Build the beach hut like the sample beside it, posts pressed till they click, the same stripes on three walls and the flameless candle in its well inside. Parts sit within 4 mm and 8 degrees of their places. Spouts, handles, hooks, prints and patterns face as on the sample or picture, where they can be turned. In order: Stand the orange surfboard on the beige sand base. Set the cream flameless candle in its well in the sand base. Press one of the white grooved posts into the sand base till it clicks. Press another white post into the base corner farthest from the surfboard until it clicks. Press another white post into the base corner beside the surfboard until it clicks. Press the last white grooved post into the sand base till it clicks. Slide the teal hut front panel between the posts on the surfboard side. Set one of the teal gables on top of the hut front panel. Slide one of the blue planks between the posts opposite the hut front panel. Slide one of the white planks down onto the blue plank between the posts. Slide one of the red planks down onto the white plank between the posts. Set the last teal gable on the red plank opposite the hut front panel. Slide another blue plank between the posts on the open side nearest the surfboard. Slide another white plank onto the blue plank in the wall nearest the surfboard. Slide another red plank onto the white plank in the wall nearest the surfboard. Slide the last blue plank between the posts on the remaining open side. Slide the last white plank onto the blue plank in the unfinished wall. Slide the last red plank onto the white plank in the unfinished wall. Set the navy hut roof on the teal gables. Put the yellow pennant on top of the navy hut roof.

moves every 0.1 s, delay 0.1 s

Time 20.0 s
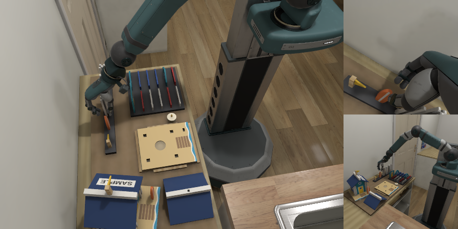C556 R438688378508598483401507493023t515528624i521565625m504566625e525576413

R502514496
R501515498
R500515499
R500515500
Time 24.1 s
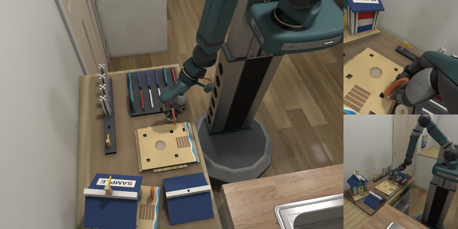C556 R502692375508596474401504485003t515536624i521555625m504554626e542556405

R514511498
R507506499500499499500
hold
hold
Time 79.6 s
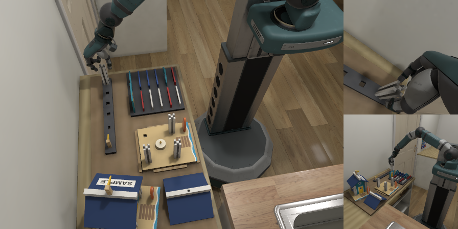C556 R430689430518598500402518498025t515519625i515574626m507543574e520579436

Rt500506500i500494500
Rt500506500i500494500
Rt500506500i500494500
Rt499506500i500493500
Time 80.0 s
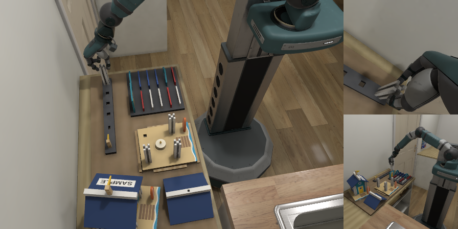C556 R430689430518598500402518498013t516527625i515566626m507543574e520579436

Rt499505500i500493500
hold
Rt501505498i501495498m500500499
Rt501506498i501495498m500500497
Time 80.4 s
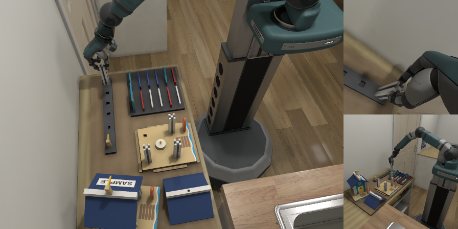C556 R430689430518598500402518498008t515530625i515562626m507543574e520578436

hold
Rm500500497
Rm500500497
hold
Rm500500497
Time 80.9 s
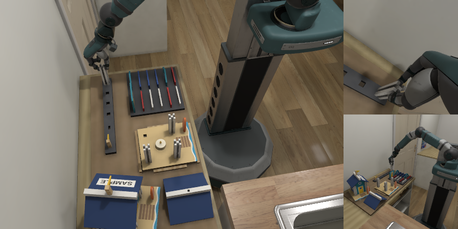C556 R430689430518598500402518498007t515530625i515562626m507543570e520579436

R500500499
R501499494500499500500
R501497489500498500500
R501493488500498500500
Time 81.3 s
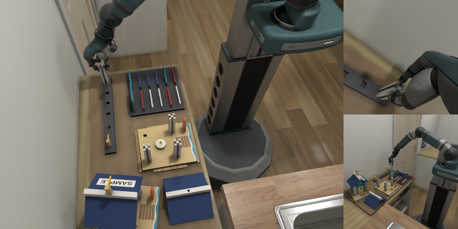C556 R430688428517598500402517497007t515530625i515562626m507543568e520578435

R501489489500498500500
R503485489t501504499
R507481487499499500500
R515478480498500501500
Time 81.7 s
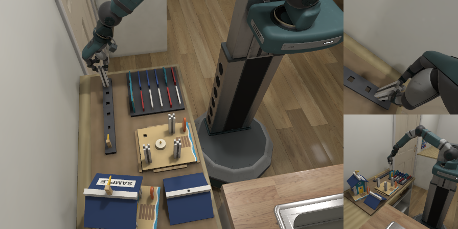C556 R432683423517598500402517495007t516530625i515562626m507543567e522574433

R522475472497500501500
R527475465497499500500
R527475463497499500500
R527475462497499500500
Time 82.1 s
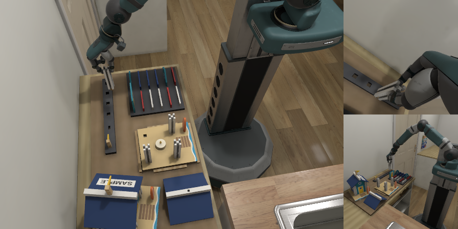C556 R442672410516599496401516493007t516530625i515562626m507543567e530561427

R528476462496499500500
R529478461496498500500
R529483460496498500500
R528494462496498499500
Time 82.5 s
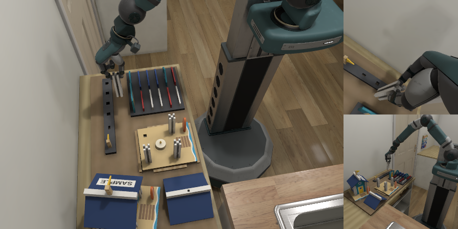C556 R454663394515599492402514490007t516530625i515562626m507543567e540551422

R526505464497498499500
R523515467497498500500
R521523470497498500500
R520529472497498500500
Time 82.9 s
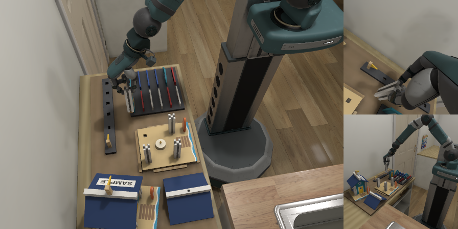C556 R464668380516598488402514487007t516530625i515562626m507543567e542551416

R518530474497498500500
R517527478
R514522481498499499500
R511516486
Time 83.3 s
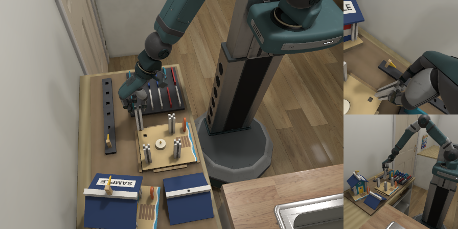C556 R470680370517597485402514484007t516530625i515562626m507543567e540556410

R507511491499499500500
R503505495
hold
hold
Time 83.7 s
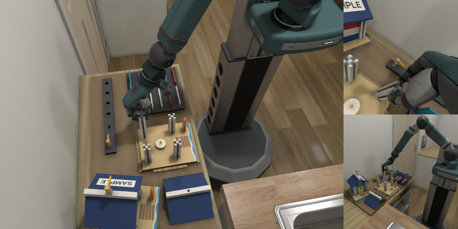C556 R472683368517597484402514483007t516530625i515562626m507543567e539558408

R501500500
hold
R499501502501500498500
R497502504502500497500
R495503505503500496500
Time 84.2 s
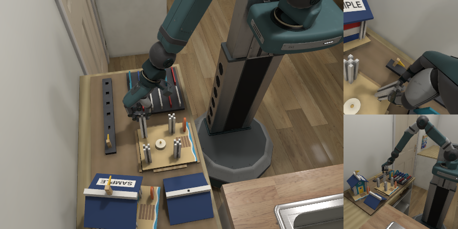C556 R472683368518597485403516483007t516530625i515562626m507543567e538558408

R495503504503500497500
R498503503502500498500
R500503502
R500504501500500500500
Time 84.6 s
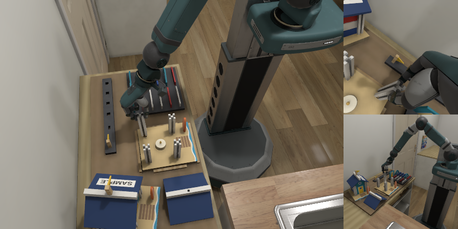C556 R471684370522597488403520484007t516530625i515562626m507543567e537560409

R500504499
R501503496500499500500
R503502494
R504501493500498500500
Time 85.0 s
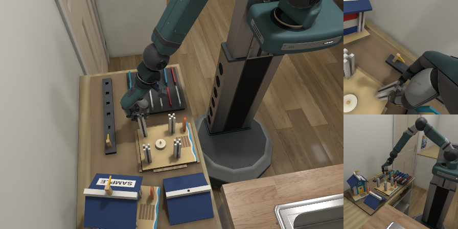C556 R471686369522597489404520483007t516530625i515562626m507543567e537561408

R504501492
R503500494500499500500
hold
hold
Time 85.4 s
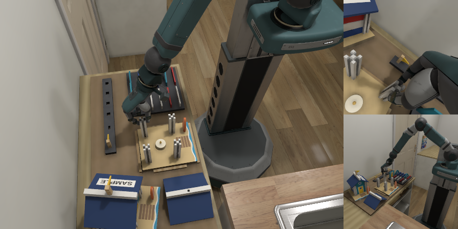C556 R472686367523597489404520481008t516530625i515562626m507543567e537561407

hold
R501502500t500508498i501493498
R501505500t500509497i501491497m500501498
R501507500t500510497m500500497
R500509499m500500497
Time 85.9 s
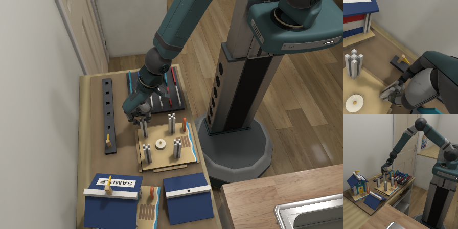C556 R473687367523597489404520481007t516531624i515561625m507544566e536562406

R501511500t500511497i501491497m500501497
R502513500t501513497i502490497
Rt501515496i502488496
R502512500t501517495i502487496
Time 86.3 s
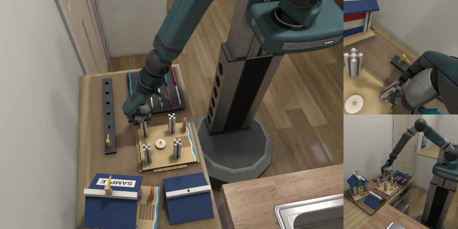C556 R472688366522597488404519481007t516529624i516559624m507545563e536563406

Rt500519495i502486496
R502511501t501521494i503485495
hold
R503509500
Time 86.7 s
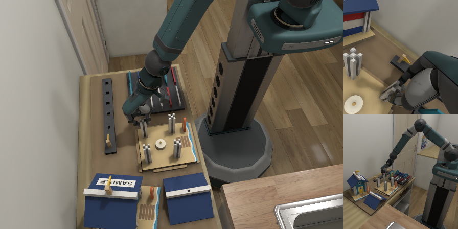C556 R472689367522597488404519481007t517529624i517558625m507545563e536563406

R503504500
R503499499
R502499499
R502499499
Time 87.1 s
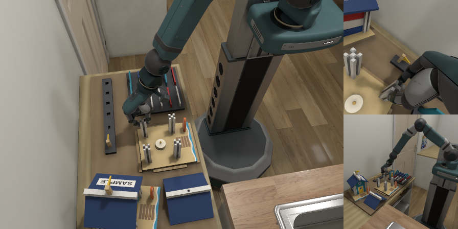C556 R472688367522597489404520481007t517531625i517560625m507545563e536562406

hold
R501501499t500514496i501486495
Rt500504499i500495499
Rt500499500i500501500
Rt500497500i500503500
Rt501495500i501505500
Rt500488500i500514500m500499505
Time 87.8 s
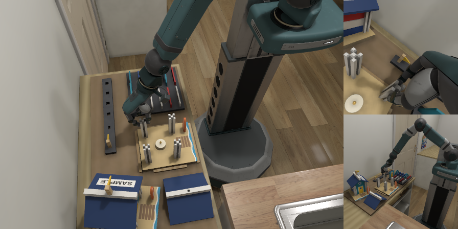C556 R472688367523597489404520481010t517529625i517562625m507545563e536562406

Rt499490500i499515500m500499506
Rt498494500i498509500m499500506
Ri499502500m499500506
Ri499498500m500499505
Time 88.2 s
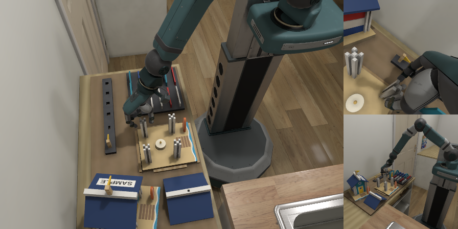C556 R473688367523597489404520481026t516519625i516576626m506544569e536562406

Rt500501500m500499504
hold
hold
R500494500
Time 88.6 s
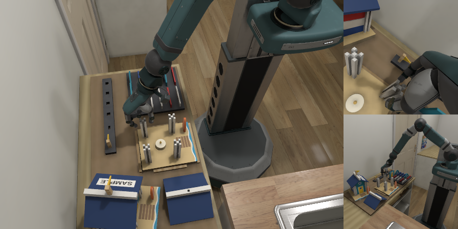C556 R473688367523597489404520481024t515520625i515574626m506543574e536562406

R500487500
R501481500
R500479500
R500483500
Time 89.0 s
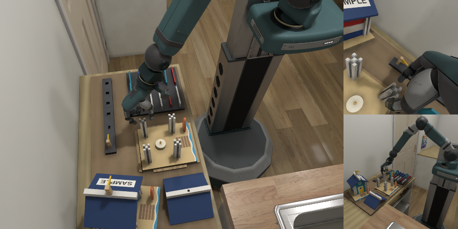C556 R473681367523597489404520481024t515520625i515574626m506543574e539558408

R500489500
R501495500
hold
hold
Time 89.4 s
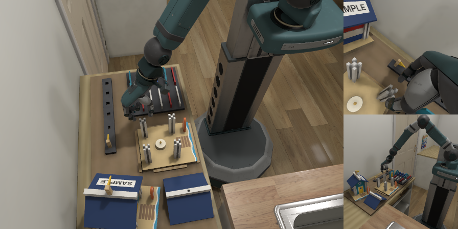C556 R473678367523597489404520481024t515520625i515574626m506543574e541556408

hold
Rt500499500i500501500m500500501
Rt499492501i501509501m500499510
Rt499481501i500520501m498512533
Rt500473499i504523500m498542548
Rt501476497i506521498m498556540
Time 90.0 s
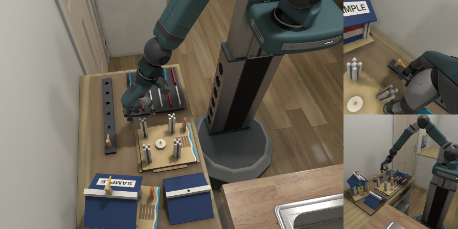C556 R473678367523597489404520481055t515503626i516593627m504553606e540556408

Ri505513497m500547519
Rt500493498m500526502
Rm500514499
hold
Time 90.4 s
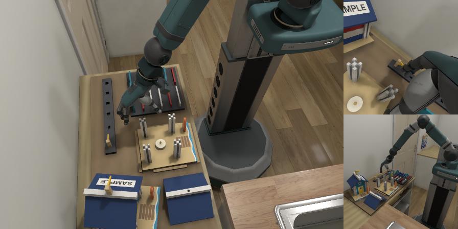C556 R473678367523597489404520481096t515488623i521602625m504602625e540556408

hold
hold
hold
B493500500
B480500500
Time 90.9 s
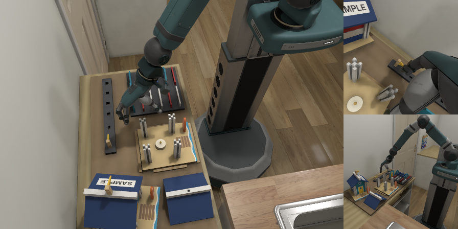C556 R473678367523597489404520481096t515488623i521601626m504606625e540556409

B464500500
B452500501
B446500502
B448500502
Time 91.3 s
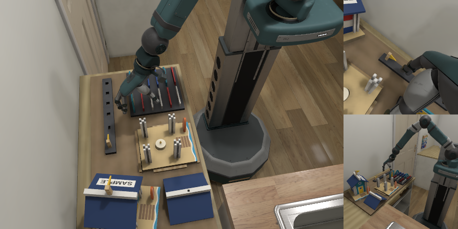C556 R470678383523597489404520481096t515488623i521601626m504606625e537556427

B455500501
B468500501
R500500498 B484500501
hold
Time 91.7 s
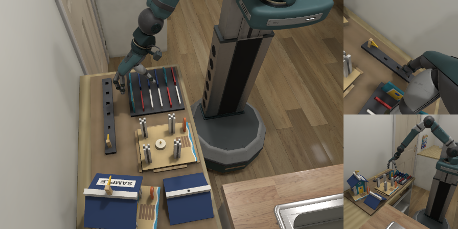C556 R467678400523597489404520481096t515488623i521601626m504606625e535556441

hold
hold
hold
hold
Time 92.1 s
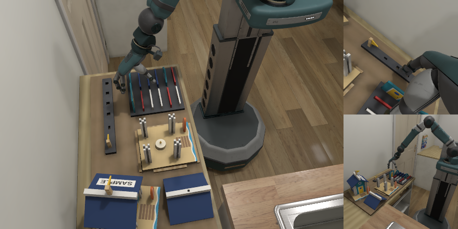C556 R467678399523597489404520481096t515488623i521601626m504606625e535556441

hold
hold
hold
hold
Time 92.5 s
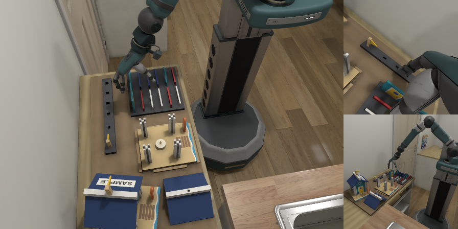C556 R467678399523597489404520481096t515488623i521601626m504606625e535556441

hold
hold
hold
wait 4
R496497503499500502500t500515502i501493500m500490501
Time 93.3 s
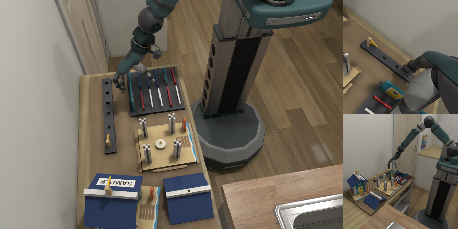C556 R467678399523597489404520481096t515488623i521601626m504606625e535556441

R492496506498501505500t500517502i501491500m500487501
R491505508498501506500t500515501m500488500
R491516508498501505500t500510499i500492499m500489499
R491522507499501505500t500510500i500490500m500489500
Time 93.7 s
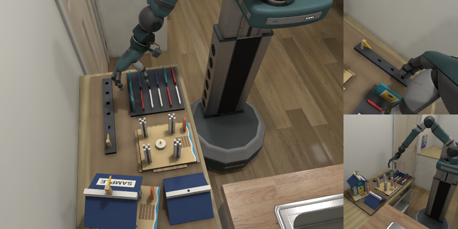C556 R463680402516598486403513482071t515505625i521591626m504592625e533558442

R491523506499500505500t500513500i500489500m500488500
R494518505499500504500t500513500i500488500m500488500
R496512504499501503500t500510500i500489500m500488500
Rt500509500i500488500m500488500
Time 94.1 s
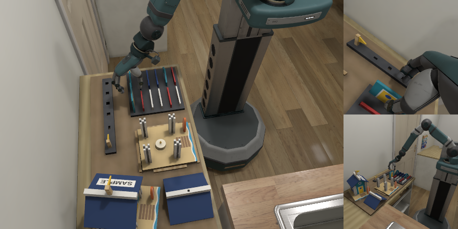C556 R460688404510598484402507482043t515519624i521577626m504577625e529563442

Rt500509500i500487500m500488500
R500500500t500510500i500492500m500489500
Rt500504500i500493500m500494500
Rt500504500m500496500
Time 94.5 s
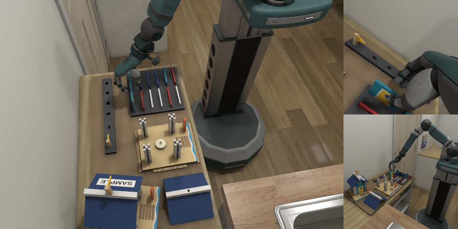C556 R460689404509598484402507483021t515529625i521565626m504564626e528563442

R500500500t500504499i500495499m500498499
R500503500t500502499i500498499
R500507500t500501500i499500500
R500510500i500502500
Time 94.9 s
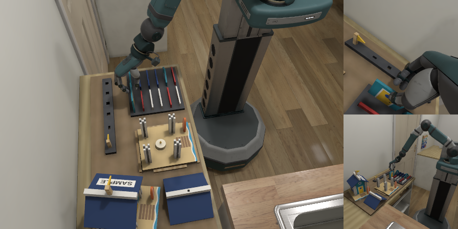C556 R460690404510598484402507483015t515532624i521561625m504562625e528564441

R500511500
R500509499m500500501
R500506499
R500504500
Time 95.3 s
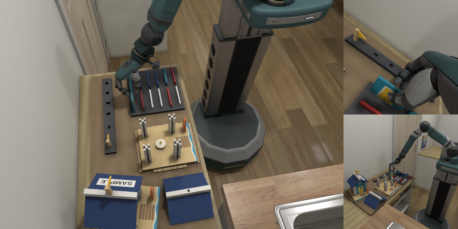C556 R460694404510598484402507482016t515531625i521563625m504562625e526567441

hold
hold
Rt500506500i500496501m500494500
hold
Ri500495500m500494500
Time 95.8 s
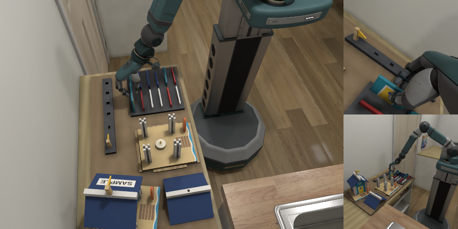C556 R460694404510598484402507482012t515534625i521562626m504560626e526567441

Rt500505500i500493500m500494500
Rt500505500i500493500m500494500
Rt500500499i500493499m500499499
R501500500t500504498i500497498m500498498
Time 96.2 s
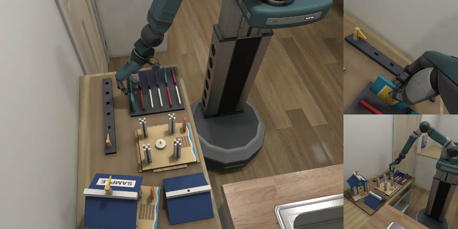C556 R460694404509598484402507482003t515537625i521555626m504554627e526567441

Rt501506497m500498498
Rt501507498
hold
Rt500505499
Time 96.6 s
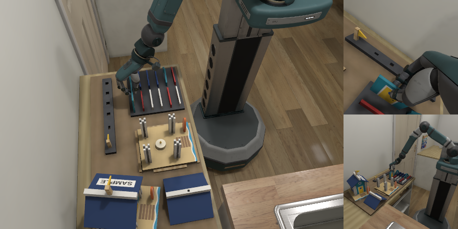C556 R460694404510598484402507482002t515537624i522555625m504555625e526567441

hold
hold
R500493500
R501485499
R504476494500500498500
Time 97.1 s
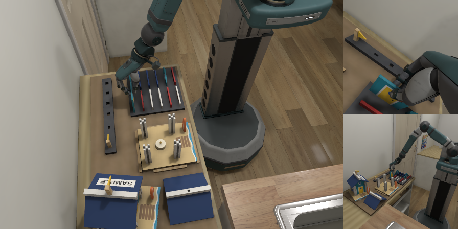C556 R460691404510598484402507482002t515537624i522555625m504555625e527565441

R507469488500500497500
R511461483500499496500
R513455479500499495500
R515453476500500493500
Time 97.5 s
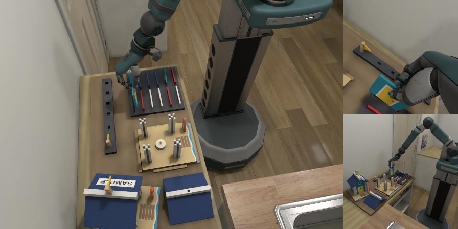C556 R464675397515598484402512482002t515538624i522555625m504555625e536555441

R517456472500500493500
R521463466500499492500
R524471461501499491500
R527480456502500489500
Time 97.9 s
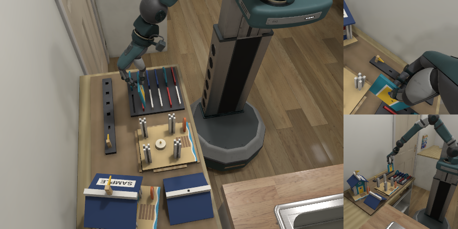C556 R473659384526595485405523481002t515538624i522555625m504555625e544549439

R528488454502500489500
R528498454503500490500
R527506457503500491500
R522513464503500493500
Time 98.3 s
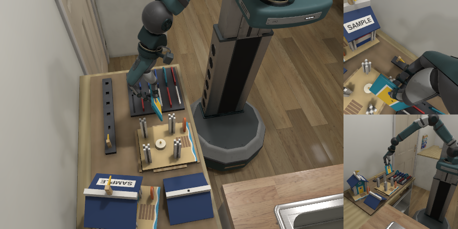C556 R485657366540591488409538483002t515538624i522555625m504555625e546553430

R517517473502500495500
R512516482501501497500
R507511489501501498500
R504506495
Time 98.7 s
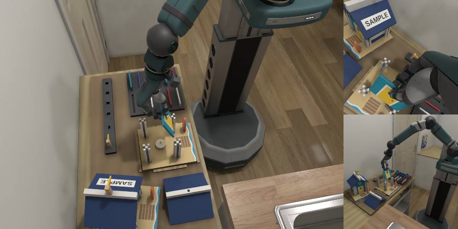C556 R490663357545589490411543484002t515538624i522555625m504555625e545558424

hold
hold
R500499500
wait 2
R501501500500496501500
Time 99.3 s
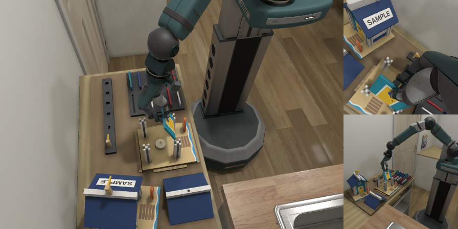C556 R490664357545589490411544484002t515538624i522555625m504555625e545559423

R502502500500494502500
R503503500500495502500
R503504500
R502505500
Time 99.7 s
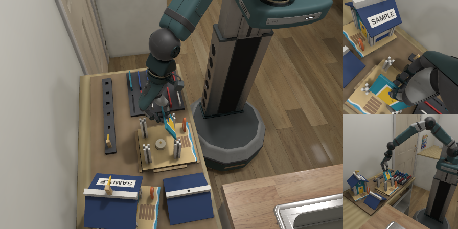C556 R491665357544590493412542479002t515538624i522555625m504555625e545559423

R502506500
R502505500
R502504501
R505502501
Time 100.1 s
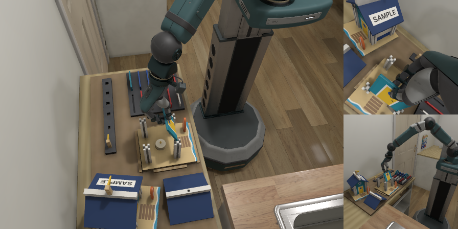C556 R492667357544590493412542478002t515538624i522555625m504555625e545559423

R508500502500499500500
R507500501
hold
hold
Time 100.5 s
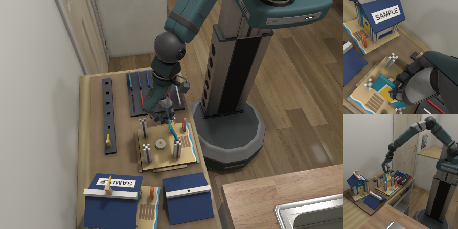C556 R494667357544590494412542478003t515537625i522555625m504555625e546558423

hold
R506500501
R511500502500499500500
R512500501
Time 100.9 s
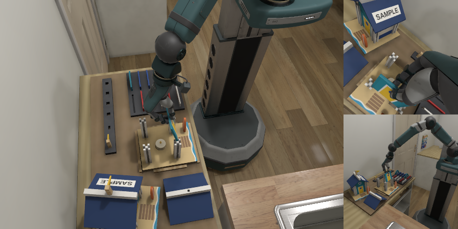C556 R496667358544590494412542477003t515537625i522555625m504555625e547557423

R509500501500499500500
R505503501500499500500
R502506500
R501510499
